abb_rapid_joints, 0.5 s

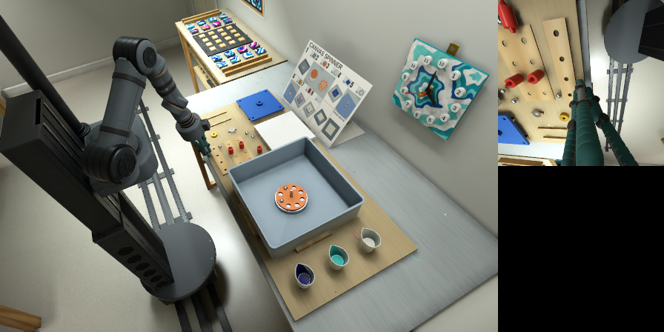R joints 90 -135 48 120 -65 10 158, 345 69 860, 19 0 -98, -80 -59 -16, 15. Torso joints 828. Base. Camera 228 -768 1737, 21 60 -77, 90 -43 -9
MoveAbsJ [89.9,-134.6,48.1,119.8,-64.7,9.9,157.7], vmax, fine, tool0;
g_MoveTo 14.7;
Set_torso [827.8];
Set_base [0.0,0.0,0.0];

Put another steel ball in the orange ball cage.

MoveAbsJ [57.1,-96.8,22.7,143.8,-45.1,9.7,133.4], vmax, fine, tool0;
g_MoveTo 9.0;
Set_torso [826.3];
